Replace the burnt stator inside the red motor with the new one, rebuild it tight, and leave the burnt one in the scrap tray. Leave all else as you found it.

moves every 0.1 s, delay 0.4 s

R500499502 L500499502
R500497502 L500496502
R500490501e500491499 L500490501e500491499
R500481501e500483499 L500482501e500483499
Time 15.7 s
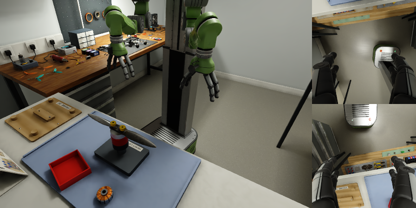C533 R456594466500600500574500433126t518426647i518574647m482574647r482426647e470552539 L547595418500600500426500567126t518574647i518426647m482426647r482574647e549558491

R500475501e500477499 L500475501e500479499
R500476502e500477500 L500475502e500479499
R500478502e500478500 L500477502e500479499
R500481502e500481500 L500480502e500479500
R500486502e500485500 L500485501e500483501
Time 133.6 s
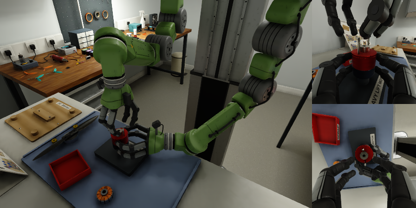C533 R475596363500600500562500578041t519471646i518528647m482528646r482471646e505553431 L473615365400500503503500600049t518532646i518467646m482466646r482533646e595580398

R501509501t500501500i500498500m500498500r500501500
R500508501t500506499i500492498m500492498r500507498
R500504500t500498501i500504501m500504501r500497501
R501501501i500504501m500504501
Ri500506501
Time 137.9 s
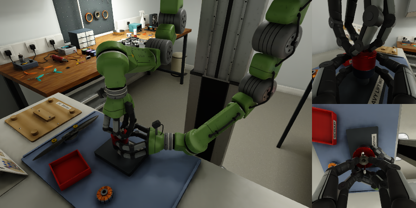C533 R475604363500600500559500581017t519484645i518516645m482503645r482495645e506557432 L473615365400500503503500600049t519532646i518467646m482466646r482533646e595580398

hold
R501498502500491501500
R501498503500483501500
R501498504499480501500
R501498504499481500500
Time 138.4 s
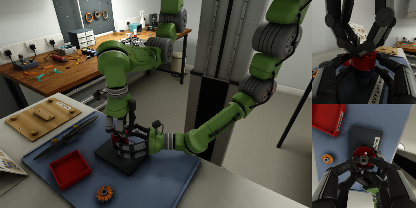C533 R476604364501600500536500593016t520484645i518516645m482503645r482495645e506556433 L473615365400500503503500600049t519532646i518467646m482466646r482533646e595580398

R501498502500488500500
hold
R501498500500499501500
hold
Lt500475493i499537487m499538486r499463487
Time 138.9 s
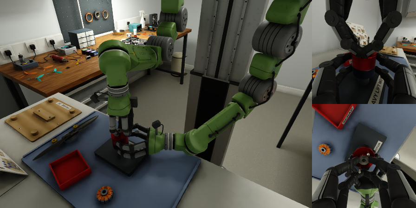C533 R476604365500600500508500600016t519484645i518516645m482503645r482495645e507555435 L473615365400500503503500600049t519532646i518467646m482466646r482533646e595580398

R500498501500499500500 Lt500491498i500514497m500514497r500487497
R501498501500498500500 Lt500501500i500500501m500500501r500500501
R501498501499497500500 L501500501t500501500i500499500m500499500r500501500
R501498501499495501500 L501501501t500501500i500498500m500498500r500501500
R500498502500487501500 L501502501t500501500i500498500m500498500r500501500
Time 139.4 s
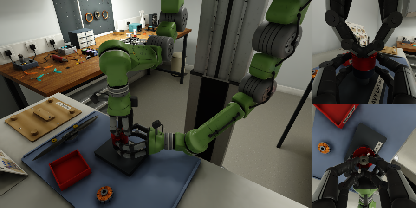C533 R476604365500600500506500600016t519484645i518516645m482503645r482495645e507555435 L473615365400500503503500600049t519532646i518467646m482466646r482533646e595580398

R500498504500477500500 L501503500t500505500i500495500m500495500r500505500
R499498506500464500500 L500503500t500509500i500491500m500491500r500509500
R498498507500453500500 L500503500i500493500m500493500r500508500
R497498507499448500500 L501503501m500496500
R495498506499447500500 L501502501
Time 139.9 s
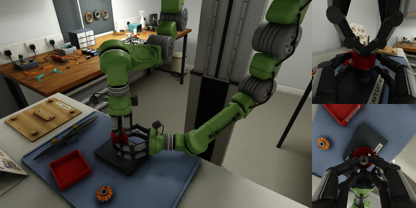C533 R476604366500600500491500600016t519484645i518516645m482503645r482495645e507555435 L473616365400500503503500600056t519535646i518463647m482463647r482536647e595580398

R494498505500447501500
R494498504500448501500 Lt500500501
R495498502499457500500 L501500500
R496498501499469500500
R498498500500483500500
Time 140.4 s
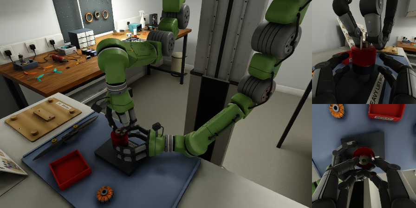C533 R474603369501600500417501556016t519484645i518516645m482503645r482495645e507551438 L473617365400500503503500600071t519544646i518456647m482456647r482544647e594579397

hold
hold
hold
hold
R501498500499502500500t499530483i500455469m500458464r500542466
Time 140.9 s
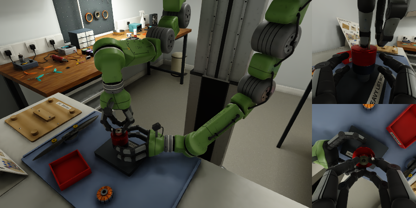C533 R471603370500600500400500502016t519484645i518516645m482503645r482495645e507548438 L473617365400500503503500600071t519544647i518456647m482456647r482544647e594579397

R502498500499504500500t500511496i500482493m500483491r500517492
R503498499500514500500t500499500i500500501m500500501r500500501
R505498499500526500500i500501500m500501500r500499500
R507499498500541500500t500499499i500501499m500501499r500499499
R509500497500553500500t500499499i500501499m500501499r500499499
R508500495500557500500t500497499i500503499m500503499r500497499
R507500494500558500500
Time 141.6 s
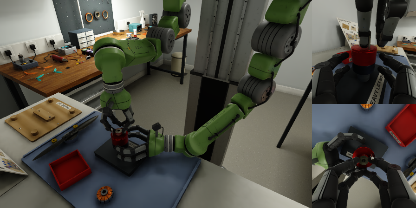C533 R472603370500600500401500511019t519482645i518517646m482504647r482493646e507548438 L473617365400500503503500600071t519544647i518456647m482456647r482544647e594579397

R505500494500558500500t500499501i500502500
R503499493500559500500t500501501m500503500r500497500
R501499492500559500500i500499501m500509501r500491501
R500499491500558500500t500501501m500512501r500490501
R497500492500558500500t500500501r500492501
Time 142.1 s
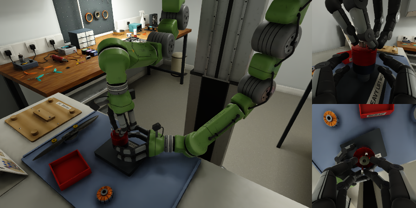C533 R475603367500600500449500586027t519479644i518522646m482508646r482490645e507553437 L473617365400500503503500600071t519544647i518456647m482456647r482544647e594579397

R496500494500558500500m500506500
R494499496500558501500m500503500
R493499497500558501500
R493499498500559500500
R492499500500559500500
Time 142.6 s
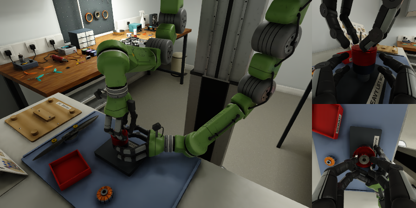C533 R476603363500600500543500590026t519479646i518522646m482517646r482481646e506557432 L473617365400500503503500600071t519544647i518456647m482456647r482544647e594579397

R492499502500558500500
R493499504500558500500
R493499505500558500500i500501500
R495499507500558500500e498503501
R497499508500559500500e500500504
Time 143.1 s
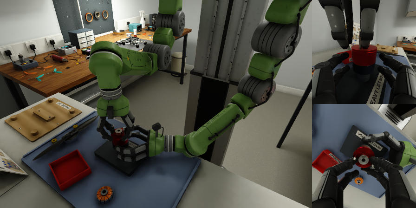C533 R471603361500600501600500493026t519479646i518521647m482521647r482479646e503561428 L473617365400500503503500600071t519544647i518456647m482456647r482544647e594579397

R498500509500557501500t500500501e501499506
R499500507500546501500e502498505 Le501503500
R501499505500533500500
R501499504500519500500
R501499501i500499500
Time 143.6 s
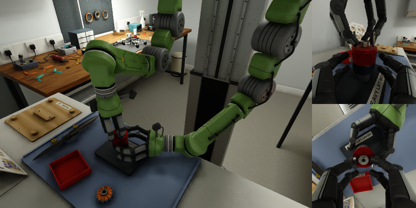C533 R467603364501600500540500408027t518478646i518522647m482521647r482479646e502564428 L473617365400500503503500600071t519544647i518456647m482456647r482544647e594579397

Rt500501499
hold
hold
hold
R501500501
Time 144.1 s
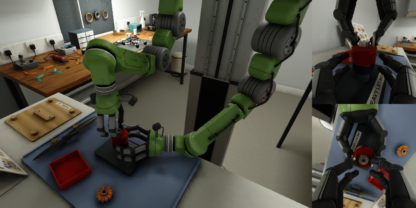C533 R467603366500600500489500401028t518478647i518522647m482521647r482479646e502564430 L473617365400500503503500600071t519544647i518456647m482456647r482544647e594580397

hold
Rt501502499
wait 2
R501500501500499500500t500505500i500495500m500495500r500504500
R501500501500498500500t500504500
R501499500500498500500t500504500i500495500m500495500r500504500
R501499500500497500500t500501500i500498499m500499500r500501500
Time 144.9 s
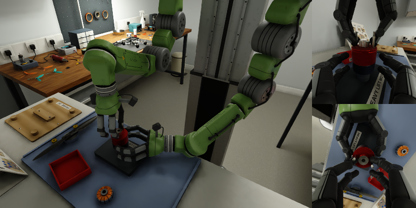C533 R467603366500600500489500401027t519479646i518522647m482521647r482479646e502564430 L473617365400500503503500600071t519544647i518456647m482456647r482544647e594580397

R501499499500495500500t500507498i500490496m500492497r500508497
R501499499500491500500t500513495i500482492m500484493r500516493
R501499497500479500500t500517493i500477490m500479490r500521491
R502499495500465500500m500485493r500514493
R503499494500452500500t500517493i500477490m500489495r500511495
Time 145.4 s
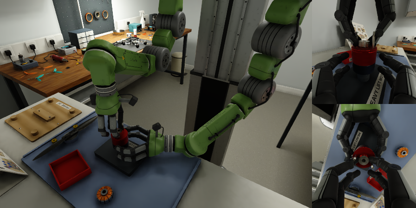C533 R467603366500600500494500400022t519481647i518519647m482516646r482483646e502564430 L473617365400500503503500600071t519544647i518456647m482456647r482544647e594580397

R505499493499444500500
R507499493499441500500
R508498495500441500500
R509499497500441500500
R510499498500440500500
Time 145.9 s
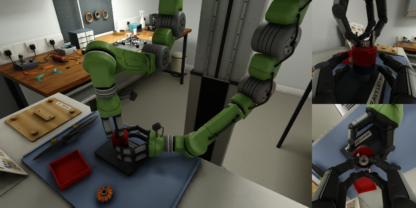C533 R467604364500600501542501409018t519483646i518517646m482505642r482494642e502562429 L473617365400500503503500600071t519544647i518456647m482456647r482544647e594580397

R510498501500440500500
R510499503500440500500
R509499504500440500500e505489507 Le498500500
R508499506500440500500
R506499508500440500500
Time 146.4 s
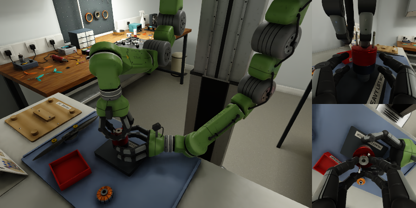C533 R471603361500600501600500497018t519483646i518517646m482505642r482494642e504558429 L473617365400500503503500600071t519544647i518456647m482456647r482544647e594580397

R505499509500440500500
R503499509500440500500
R501499509500440500500
R499499509500440500500
R497499509500440500500
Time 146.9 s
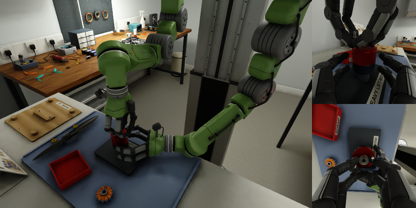C533 R476603364499600500536500593018t519483646i518517646m482505642r482494642e506553433 L473617365400500503503500600071t519544647i518456647m482456647r482544647e594580397

R495499507500440500500e500498503
R494499506500440500500e499500501
R493498504500443500500e498499500
R494499503500450500500e498499498
R496499501500469500500e498500499
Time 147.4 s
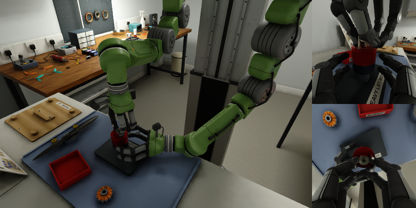C533 R475603369500600500433500574018t519483646i518517646m482505642r482494642e508548438 L473617365400500503503500600071t519544647i518456647m482456647r482544647e594580397

Re499500499
hold
hold
hold
R501499500500501500500t499513495i501482494m500492497r500508497
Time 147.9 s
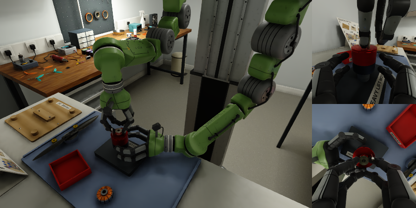C533 R471603370501600500400501502018t519483646i518517646m482505642r482494642e507548438 L473617365400500503503500600071t519544647i518456647m482456647r482544647e594580397

R502499500500504500500t500504498i500494498m500497499r500503499
R503499500500513501500t500499500i500501500m500501500r500499500
R505499500500525501500i500501500
R507499499500540500500t500499500i500502500m500502500r500498500
R508500497500552500500t500498500i500502500m500502500r500498500
R508500495500557500500t500497500m500503500r500497500
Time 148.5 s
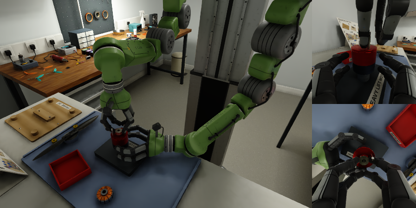C533 R472603370500600500400500508020t519482646i518518647m482506643r482494642e507548438 L473617365400500503503500600071t519544647i518456647m482456647r482544647e594580397

R507499494500558500500t500498500m500502500r500498500
R505499493500559500500t501500500
R503500492500559500500t500501500m500505501r500495501
R501500492500558500500m500508503r500492503
R499499492500558500500t499500500m500509503r500491503
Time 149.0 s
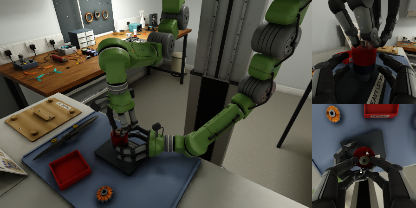C533 R475603368500600500440500580026t519479647i518521647m482509643r482490642e507552437 L473617365400500503503500600071t519544647i518456647m482456647r482544647e594580397

R497499493500559500500t500499500m500507503r500493503
R495499494500559501500t500499500m500505501
R494500495500558501500m500503501
R493500496500558500500r500499500
R492499498500558500500r500499500
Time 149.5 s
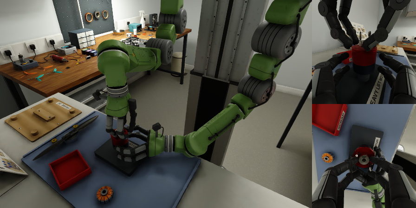C533 R475603363500600500543500590026t518479647i518521647m482517645r482482645e506557433 L473617365400500503503500600071t519544647i518456647m482456647r482544647e594580397

R492499500500558500500
R492499502500559500500
R493499504500559500500
R494499506500558501500e498503501
R495499507500558501500e499500502
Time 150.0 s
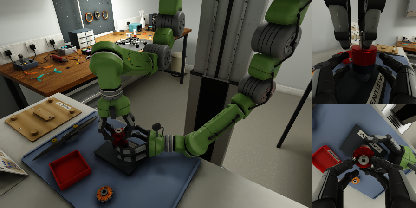C533 R472603361500600501600500504027t518478647i518522647m482521647r482479646e503561428 L473617365400500503503500600071t519544647i518456647m482456647r482544647e594580397

R496500508500558500500e500500503
R498500509500557500500i500500499e500500504
R500499508500547500500e501499504
R501499506500533500500e501500503
R501499503500518500500e501501501
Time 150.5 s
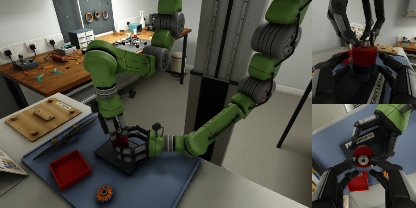C533 R468603363500600500550500413027t518478647i518522647m482521647r482479646e502564428 L473617365400500503503500600071t519544647i518456647m482456647r482544647e594580397

Rt500501500i500499500
hold
hold
R501499501500499500500t500505500i500496500m500495500r500504500
R501499501500498500500
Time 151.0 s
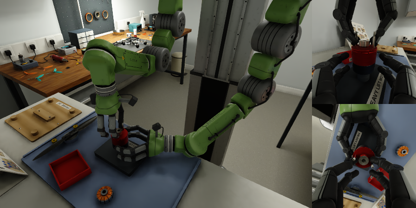C533 R467603366500600500489500401028t518478647i518522646m482521647r482479646e502564430 L473617365400500503503500600071t519544647i518456647m482456647r482544647e594579397

R501499500500498500500t500506500i500496500m500495500r500504500
R501500500500497500500t500501500i500495500m500496500r500504500
R501500500500495500500i500495500
R501499499500491500500t500505498i500496499m500496499r500504499
R501500497500479500500t500512496i500487495m500488495r500511496
R502500495499465500500t500518493i500479491m500480491r500519492
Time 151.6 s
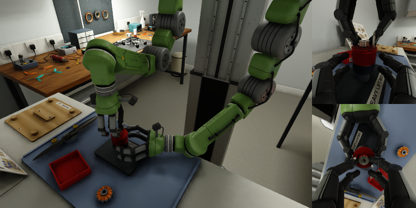C533 R467603366500600501491501400022t518481647i518520647m482517647r482482646e502564430 L473617365400500503503500600071t519544647i518456647m482456647r482544647e594579397

R503499494499452500500t500519492i500478490m500481491r500518491
R505499493500444500500t500519492i500477490
R507499493500441501500t500517493i500478490m500489494r500511494
R508499494500440500500i500479491m500490495r500510495e503489500 Le499501500
R509499496500440500500t500516494e503488501 Le500502500
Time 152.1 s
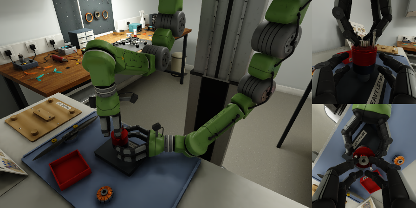C533 R467603364501600500524500403019t518483647i518517646m482506643r482493643e502563429 L473617365400500503503500600071t519544647i518456647m482456647r482544647e594579397

R510499498499441500500i500480492m500491496r500509496
R511499501499441500500
R510499502500440500500
R510499504500440500500t500515494i500482493m500492496r500508496
R509499506500440500500t500514495i500483493m500493497r500507497
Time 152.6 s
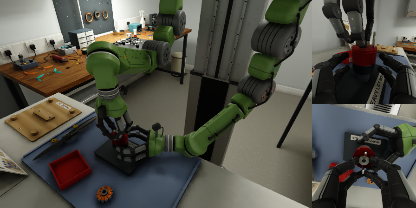C533 R470603361500600501594500465018t518483647i518518646m482505643r482494643e503558429 L473617365400500503503500600071t519544647i518456647m482456647r482544647e594580397

R507499508500440500500t500510496i500487495m500498499r500502499
R505499509500441500500
R503499510500441500500
R501499510500440500500t499512496i500486495m500496498r500505498
R499499510500440500500t499513495i501484494m500494497r500506497
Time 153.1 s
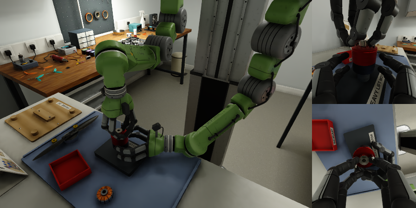C533 R475603363500600500565500576018t519483647i518518646m482505643r482493643e506554432 L473617365400500503503500600071t519544647i518456647m482456647r482544647e594580397

R497499509500440500500i501483493m500493497r500507497
R496499508500440500500t500513495m500494497e500497503
R494499507500440500500i501484494m500494498r500506498e499500502
R493499505500443501500i501484494e498501500
R494499503500450501500e498499499
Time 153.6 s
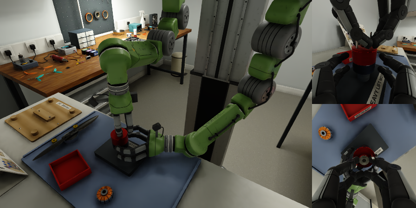C533 R476603367500600499461501592019t519483647i518518647m482505643r482493643e508549437 L473617365400500503503500600071t519544647i518456647m482456647r482544647e594580397

R496499502500469500500t499512496i501485494m500495498r500505498e498499498
Rt499511496i501485495m500496498r500504498
Rt499510496i501487495m500497498r500503498
Rt500509497i501488496m500498499r500502499
Rt500507498i501491497m500499500r500501500
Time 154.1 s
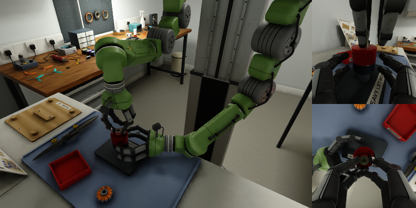C533 R472603370500600500402500520019t519483647i518518647m482505643r482493644e507549438 L473617365400500503503500600071t519544647i518456647m482456647r482544647e594580397

R501499501500501500500t500502499i500497499m500499500r500501500
R501499500500504500500t500499500i500501500m500501500r500500499
R503500500500513500500t500499500i500501500r500499500
R505499500500525501500t500498500i500502500m500502500r500498500
R507499499500540501500t500498500i500502500m500502500r500497500
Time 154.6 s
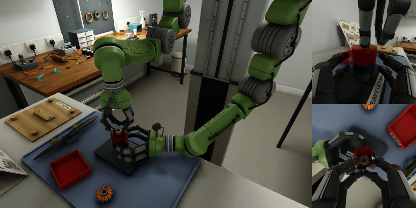C533 R472603370500600500400500503019t519483647i518518647m482506644r482492644e507548438 L473617365400500503503500600071t519544647i518456647m482456647r482544647e594580397

R508500497500552500500t500495500i500505500m500507501r500493501
R508500495500557500500t500497500i500503500m500511502r500491502
R506499493500558500500t500499499i500501500m500511502r500491502
R504499493500558500500i500498500m500508502
R503500492500558500500m500505501r500496501
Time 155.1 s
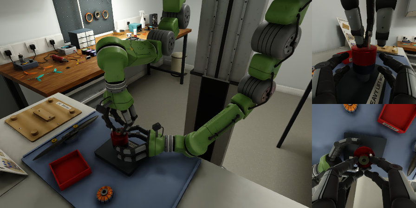C533 R474603369500600500412500548025t519480647i518521647m482508644r482490644e507550438 L473617365400500503503500600071t519544647i518456647m482456647r482544647e594580397

R502500492500559500500
R499499492500559500500
R497499493500558500500
R496499494500558501500
R494499495500558501500
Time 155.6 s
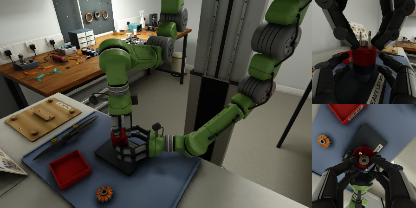C533 R476603365500600500501500600028t519478647i518522647m482520646r482480646e507556435 L473617365400500503503500600071t519544647i518456647m482456647r482544647e594580397

R493499496500558500500t500501500
R492499498500558500500
R492499500500559500500
R492500502500559500500i500499499
R493500504500558500500
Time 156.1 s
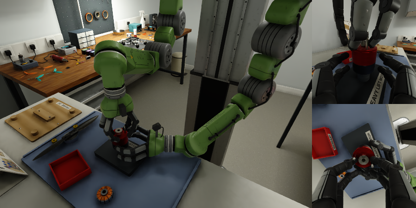C533 R474603362500600500589500546028t518478647i518522647m482521646r482479646e505560430 L473617365400500503503500600071t519544647i518456647m482456647r482544647e594580397

R494499506500558501500t500501500e498503501
R495499507500558501500e499499503
R496499509500558500500i500499500e500498504
R498499509500557500500e501498506 Le499500499
R500500507500547500500e501499504
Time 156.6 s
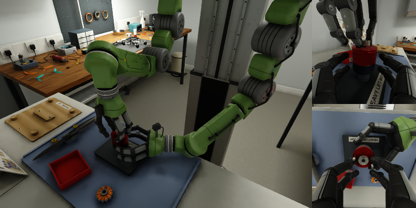C533 R469603362500600500582500442028t518478647i518522646m482521646r482479646e502564427 L473617365400500503503500600071t519544647i518456647m482456647r482544647e594580397

R501500506500533500500e501501503
R501499503500518500500i500498499
hold
hold
Rt501501499i500499500
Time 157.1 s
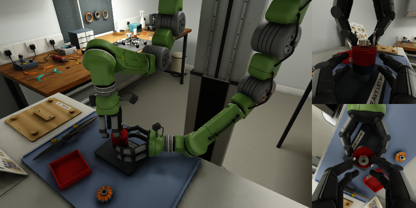C533 R467603365500600500505500400027t518479647i518522647m482521646r482479646e502563430 L473617365400500503503500600071t519544647i518456647m482456647r482544647e594579397

R501499501t501504499i500498500m500498500r500502500
R501499501500499500500t500505499i500496500m500496500r500504500
R501499501500498500500t500505500
R501499501500498500500t500504500i500496500m500496500r500504500
R501499500500497500500t500499500i500499500m500496500r500503500
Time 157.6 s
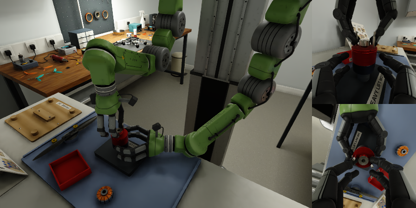C533 R467603366500600500489501401027t518478647i518521646m482521646r482479646e502564430 L473617365400500503503500600071t519544647i518456647m482456647r482544647e594579397

R501500499500495500500t500505498i500491497m500493498r500507498
R501500499499491500500t500511495i500483493m500485494r500515494
R501499498499479500500t500517493i500477490m500481490r500520490
R501499496500465500500i500479491m500485492r500515492
R503499494500452501500t500512496i500484494m500495498r500505498
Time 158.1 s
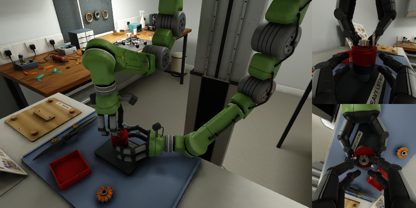C533 R467603366501600501493501400022t518481647i518520647m482516646r482484646e502563430 L473617365400500503503500600071t519544647i518456647m482456647r482544647e594579397

R505498493500445501500t500509497i500486496m500498500r500502500
R507499493500441500500t500511497i500484495m500496499r500504499
R508499495500440500500t500513495i500482493m500493497r500507497
R509499497500440500500t500515494i500480492m500490496r500510496
R510499498500440500500t500517493i500478490m500489494r500511494
